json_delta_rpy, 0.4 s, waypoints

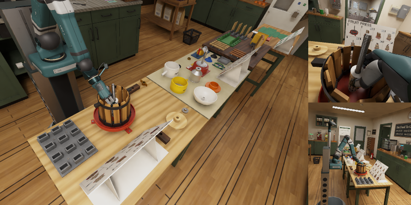R 518 76 940, 23 43 -87, 89 -46 0, 46, tips 15 16 125, 21 77 126, 4 77 126. Base. Camera 1026 -295 1585, -38 59 -71, 75 65 13

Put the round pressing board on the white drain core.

{"arm": {"position": {"x": -0.1, "y": 0.1, "z": 6.4}, "rotation": {"roll": -0.1, "pitch": 0.0, "yaw": -0.1}, "grip": 0.60, "thumb": {"thumb_x": -0.1, "thumb_y": -5.2, "thumb_z": 0.1}, "index": {"index_x": 0.0, "index_y": 6.5, "index_z": 0.1}, "middle": {"middle_x": 0.0, "middle_y": 6.0, "middle_z": 0.0}}}
